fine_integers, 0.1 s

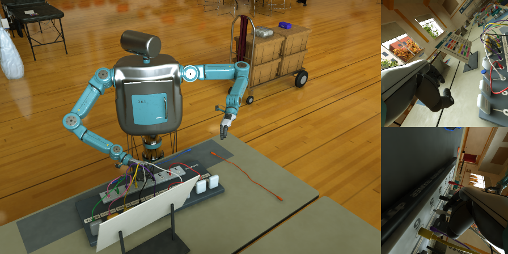R 465 -53 70, 80 25 -55, -30 95 0, 1, tips 18 34 107, 19 55 107, 7 45 63. L 471 350 295, 34 -15 -93, -84 39 -38, 9, tips 18 -30 106, 18 -65 108, 6 -43 74. Base. Camera 1822 -25 1244, -84 13 -53, 15 99 0
46452,-5265,6984,-3262,21328,1821,91,1789,3407,10656,1877,5541,10694,668,4456,6261,47088,34989,29471,-15549,24407,-4716,895,1780,-3006,10626,1752,-6477,10767,593,-4324,7417,0,0,0

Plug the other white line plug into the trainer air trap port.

46430,-5363,6685,-3260,21325,1824,14,2020,4811,9955,2171,4266,9850,666,4459,6253,47104,34979,29465,-15549,24407,-4715,902,1720,-2933,10629,1778,-6462,10715,580,-4368,7388,0,-2,0
